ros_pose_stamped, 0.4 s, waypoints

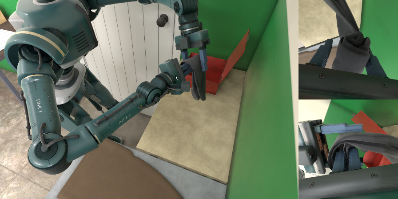R 549 -139 318, 68 73 -3, 42 -43 -80, 5. L 563 -135 301, 25 -47 -85, 70 -51 49, 62. Base. Camera 457 -685 752, -8 65 -75, 100 8 -4
right_pose: {position: {x: 0.5490, y: -0.1391, z: 0.3178}, orientation: {x: -0.716, y: 0.038, z: -0.449, w: 0.533}}
right_gripper: {position: 0.0048}
left_pose: {position: {x: 0.5627, y: -0.1346, z: 0.3013}, orientation: {x: 0.870, y: 0.409, z: 0.012, w: 0.275}}
left_gripper: {position: 0.0617}
base: {forward: 0.0000, left: 0.0000, turn_left: 0.000}

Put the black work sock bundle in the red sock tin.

right_pose: {position: {x: 0.5482, y: -0.1381, z: 0.3235}, orientation: {x: -0.705, y: 0.035, z: -0.454, w: 0.543}}
right_gripper: {position: 0.0001}
left_pose: {position: {x: 0.5626, y: -0.1339, z: 0.3063}, orientation: {x: 0.871, y: 0.410, z: 0.027, w: 0.269}}
base: {forward: -0.0002, left: 0.0000, turn_left: 0.000}
